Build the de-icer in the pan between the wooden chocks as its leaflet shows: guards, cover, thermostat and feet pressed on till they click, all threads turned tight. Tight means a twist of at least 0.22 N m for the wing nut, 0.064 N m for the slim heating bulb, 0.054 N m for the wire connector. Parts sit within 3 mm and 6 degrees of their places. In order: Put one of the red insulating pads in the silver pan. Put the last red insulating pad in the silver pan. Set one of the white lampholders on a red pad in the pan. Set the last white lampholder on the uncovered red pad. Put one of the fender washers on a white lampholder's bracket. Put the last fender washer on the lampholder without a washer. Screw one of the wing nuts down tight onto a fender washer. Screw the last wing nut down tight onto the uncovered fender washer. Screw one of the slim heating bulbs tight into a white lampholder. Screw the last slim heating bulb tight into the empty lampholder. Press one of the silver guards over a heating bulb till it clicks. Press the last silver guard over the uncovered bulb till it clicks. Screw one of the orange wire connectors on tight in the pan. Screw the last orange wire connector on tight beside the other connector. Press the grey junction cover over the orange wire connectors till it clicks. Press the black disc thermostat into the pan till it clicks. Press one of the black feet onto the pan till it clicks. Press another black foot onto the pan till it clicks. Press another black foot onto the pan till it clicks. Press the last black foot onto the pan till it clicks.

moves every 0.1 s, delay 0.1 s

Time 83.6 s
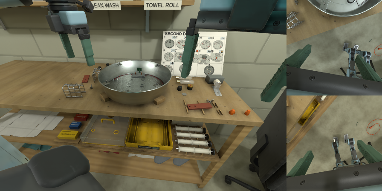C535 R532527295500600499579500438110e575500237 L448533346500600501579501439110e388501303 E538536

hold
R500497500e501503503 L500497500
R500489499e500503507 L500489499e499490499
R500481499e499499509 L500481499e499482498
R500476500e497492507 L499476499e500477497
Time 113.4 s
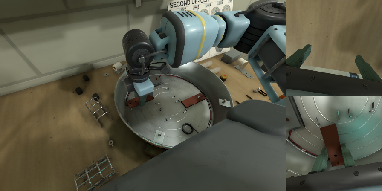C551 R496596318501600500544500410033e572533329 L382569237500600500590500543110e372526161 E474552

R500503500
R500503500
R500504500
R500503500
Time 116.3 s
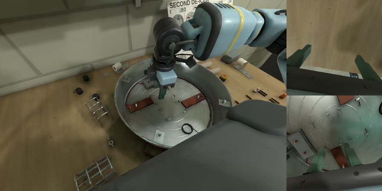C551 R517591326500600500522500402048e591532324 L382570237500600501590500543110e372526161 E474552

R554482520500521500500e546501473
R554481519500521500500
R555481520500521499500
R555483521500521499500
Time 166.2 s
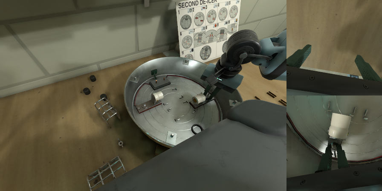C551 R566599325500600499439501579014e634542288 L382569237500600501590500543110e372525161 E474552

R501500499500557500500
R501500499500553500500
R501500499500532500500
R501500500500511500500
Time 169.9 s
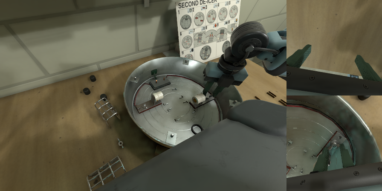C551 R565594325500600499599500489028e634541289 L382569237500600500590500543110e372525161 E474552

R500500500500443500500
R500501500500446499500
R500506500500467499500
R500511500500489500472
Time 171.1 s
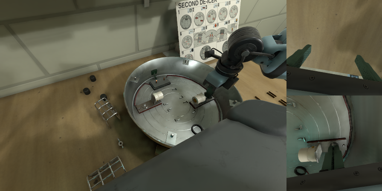C551 R565597325500600499589500546002e633542289 L382569237500600500590500543110e372525161 E474552

R500500500500558501500
R500500500500558500500
R500500500500558500500
R500500500500557501500
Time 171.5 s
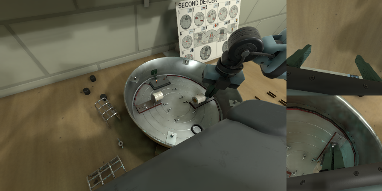C551 R565597325500600499592500460002e633542289 L382569237500600500590500543110e372525161 E474552

R500500500500557501500
R500500500500558500500
R500500500500558500500
R500500500500558501500
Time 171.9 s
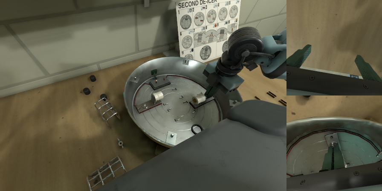C551 R566597325500600499528499404002e633542289 L382569237500600500590500543110e372525161 E474552

R500500500500558501500
R500500500500557501500
R500500500500557501500
R500500500500558501500
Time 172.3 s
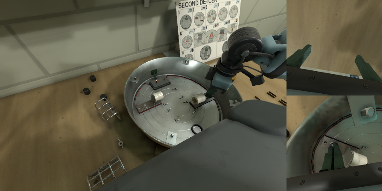C551 R566597325500600499443499418002e634542289 L382569237500600500590500543110e372525161 E474552

R500500500501558500500
R500500500501557500500
R500500500500557500500
R500500500500558500500
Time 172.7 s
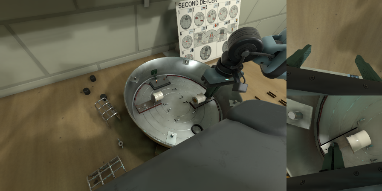C551 R565597325500600499400500491002e634542289 L382569237500600500590500543110e372525161 E474552

R500500500500558500500
R500500500500558500500
R500500500500557500500
R500500500500557500500
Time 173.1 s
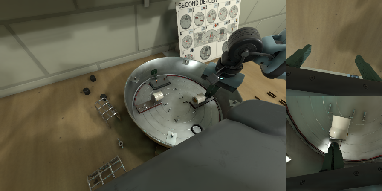C551 R565597325500600499430501572002e634542289 L382569237500600500590500543110e372525161 E474552

R500500500500558501500
R500500500500554501500
R500500500500533500500
R500500500500512500500
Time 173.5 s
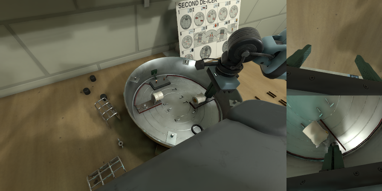C551 R565597325500600499508501600002e634542289 L382569237500600500590500543110e372525161 E474552

hold
hold
R500500500500499500526
hold
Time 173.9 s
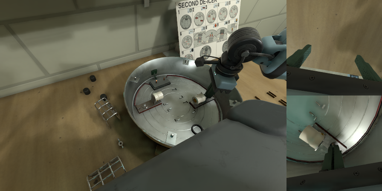C551 R565597325500600499519501598002e633542289 L382569237500600500590500543110e372525161 E474552

hold
hold
R500499500
R500494500
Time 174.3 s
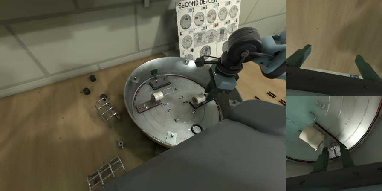C551 R565597325500600499518501598028e633542289 L382569237500600500590500543110e372525161 E474552

R500490500500496500500
R500492500500476500500
R500497500500454500500
R500500500500445500500
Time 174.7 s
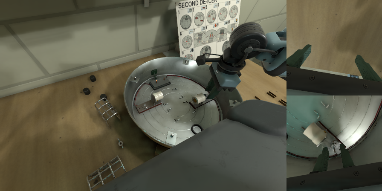C551 R565594325500600499502501600028e633541289 L382569237500600500590500543110e372525161 E474552

R500500500500443500500
R501500500500443500500
R501500500500442499500
R500500500500442499500
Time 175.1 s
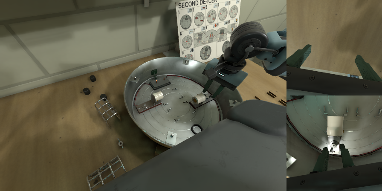C551 R565594325499600499426500567028e634541288 L382569237500600500590500543110e372525161 E474552

R499500500500443500500
R500500500500443500500
R500500500500442500500
R500500500500443500500
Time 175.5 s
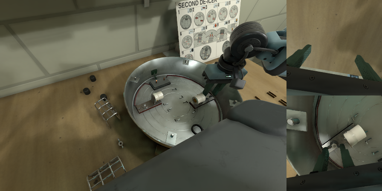C551 R566594325500600499403500474028e633541289 L382569237500600500590500543110e372525161 E474552

R500500500500443500500
R500500500500442500500
R500500500500442500500
R500500500500443500500
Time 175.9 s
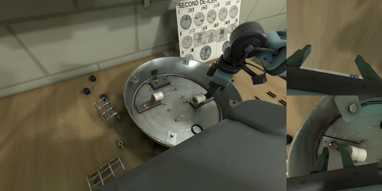C551 R566594325500600499449499414028e633541289 L382569237500600500590500543110e372525161 E474552

R500500500500443500500
R500500500500443500500
R500500500500443500500
R500500500500442500500
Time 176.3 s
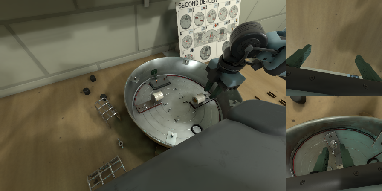C551 R565594325500600499533499406028e633541289 L382569237500600500590500543110e372525161 E474552

R500500500500442500500
R500500500500443500500
R500500500500443500500
R500500500500443500500
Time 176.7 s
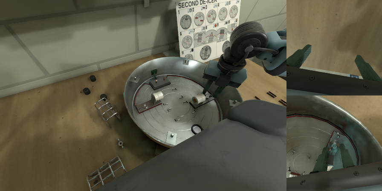C551 R565594325500600499594500466028e634541289 L382569237500600500590500543110e372525161 E474552

R500500500501442500500
R500500500501442500500
R500501500500447499500
R500506500500467499500
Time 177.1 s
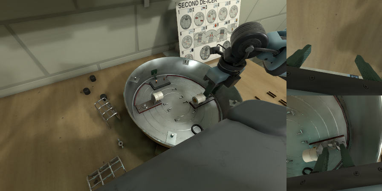C551 R565594325499600499586501551028e634541288 L382569237500600500590500543110e372525161 E474552

R500511500500489500472
R500508500
R500502500500500500500
hold
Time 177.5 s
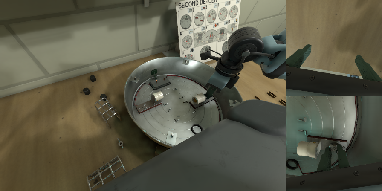C551 R565597325500600499568501573009e634541288 L382569237500600500590500543110e372525161 E474552

R500500500
hold
R500500500500504500500
R500500500500524500500
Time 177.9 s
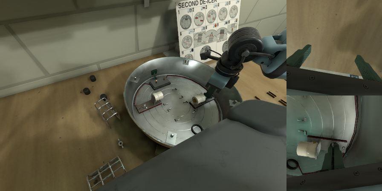C551 R565597325500600499568501573002e634541289 L382569237500600500590500543110e372525161 E474552

R500500500500546500500
R500500500500556500500
R500500500500557501500
R500500500500557501500
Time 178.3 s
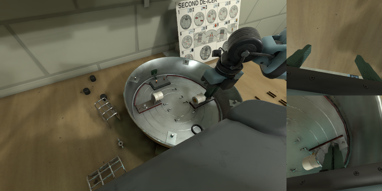C551 R565597325500600499599500513002e633542289 L382569237500600500590500543110e372525161 E474552

R500500500500557500500
R500501500500558500500
R500501500500558501500
R500500500500557501500
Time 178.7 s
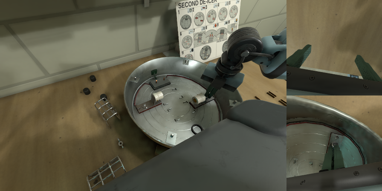C551 R566597325500600499573499432002e633542289 L382569237500600500590500543110e372525161 E474552

R500500500500557501500
R500500500500557501500
R500500500500557501500
R500500500500558501500
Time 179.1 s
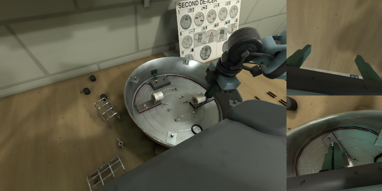C551 R566597325500600499495499400002e634541289 L382569237500600500590500543110e372525161 E474552

R500500500500558501500
R500500500500557501500
R500500500500557501500
R500500501501558501500
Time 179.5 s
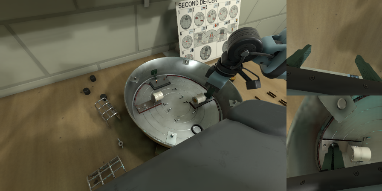C551 R566597325500600498420499440002e633542289 L382569237500600500590500543110e372525161 E474552

R500500501501557500500
R500500501501557500500
R500500501501557500500
R500501501500558500500
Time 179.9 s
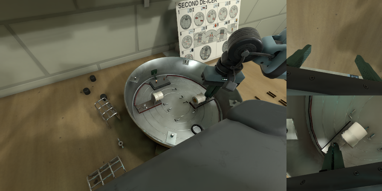C551 R565597325500600499406500534002e634541289 L382569237500600500590500543110e372525161 E474552

R500501501500558500500
R500500501500557500500
R500500500500557500500
R500500500500557500500
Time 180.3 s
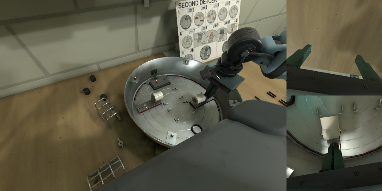C551 R565597325500600499456501590002e634541289 L382569237500600500590500543110e372525161 E474552

R500500500500553500500
R500500500500533500500
R500500500500512500500
hold
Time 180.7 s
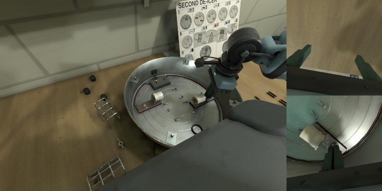C551 R565597325500600499516501599002e633541289 L382569237500600500590500543110e372525161 E474552

hold
R501500500500499500526
hold
hold
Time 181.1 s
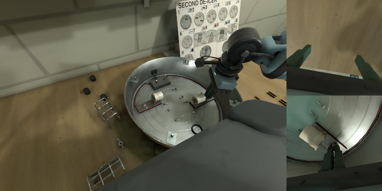C551 R566597325500600499516501599012e634541289 L382569237500600500590500543110e372525161 E474552

hold
hold
R499494500
R500489500500496500500
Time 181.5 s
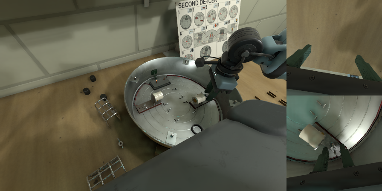C551 R566597325500600499516501599028e634541289 L382569237500600500590500543110e372525161 E474552

R500492500500476500500
R500498500500454500500
R500500500500445500500
R500500500500443500500
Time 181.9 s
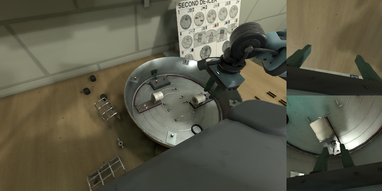C551 R566594325500600499470501595028e634541289 L382569237500600500590500543110e372525161 E474552

R500500500500442500500
R500500500500442500500
R500500500501443500500
R500500500501443500500
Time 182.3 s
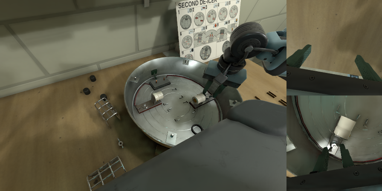C551 R565594325499600499407500537028e634541289 L382569237500600500590500543110e372525161 E474552

R500500500500443499500
R500500500500442499500
R500500500500442500500
R500500500500443500500
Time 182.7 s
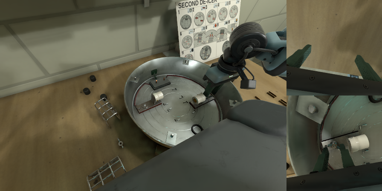C551 R566594325500600499418499442028e634541289 L382569237500600500590500543110e372525161 E474552

R500500500500443500500
R500500500500443500500
R500500500500443500500
R500500500500442500500
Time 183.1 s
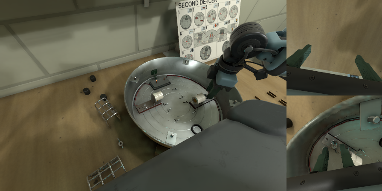C551 R566594325500600499481499402028e634541289 L382569237500600500590500543110e372525161 E474552

R500500500500442500500
R500500500500443500500
R500500500500443500500
R500500500500443500500
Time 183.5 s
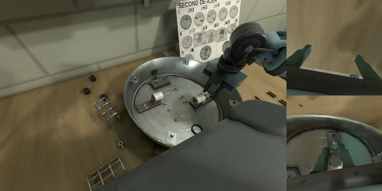C551 R565594325500600499564499423028e634541289 L382569237500600500590500543110e372525161 E474552

R500500500501443500500
R500500500501443500500
R500500500500443499500
R500500500500442499500
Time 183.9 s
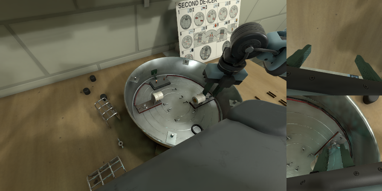C551 R566594325500600500600500500028e634540288 L382569237500600500590500543110e372525161 E474552

R500500500500442500500
R500501500500447500500
R500506500500467500500
R500511500500489500472
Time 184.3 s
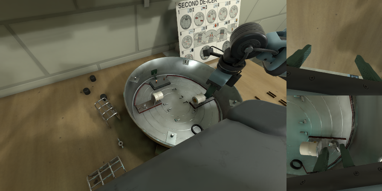C551 R565595325499600499569501572028e634540288 L382569237500600501590500543110e372525161 E474552

R500508500
hold
R500500500
R500500500500500500500
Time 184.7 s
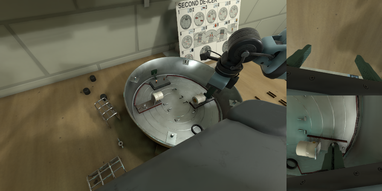C551 R565598325500600499566501575003e634541288 L382569237500600500590500543110e372525161 E474552

hold
R500500500500504500500
R500500500500524500500
R500500500500546500500
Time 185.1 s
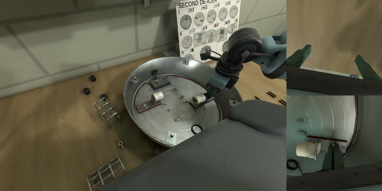C551 R566598325500600499572501570002e634541288 L382569237500600500590500543110e372525161 E474552

R500500500500556500500
R500500500500557500500
R500500500500557501500
R500500500500558501500
